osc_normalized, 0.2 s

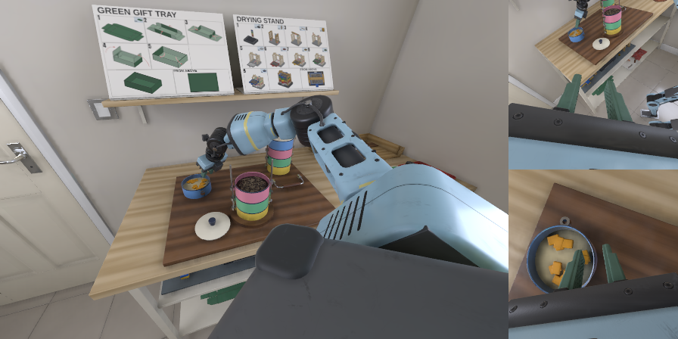R 663 -464 83, 53 -4 -85, -8 -100 0, 29. L 395 200 359, 22 -85 -49, -92 -1 -39, 36. Base. Head -56 32. Camera 150 -74 485, 48 -70 -53, -82 -57 0

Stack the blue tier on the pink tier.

[0.004, 0.003, -0.078, 0.000, 0.000, 0.000, 0.47, 0.000, 0.000, 0.000, 0.000, 0.000, 0.000, 0.34, 0.000, 0.000, 0.000, 0.000, 0.000]
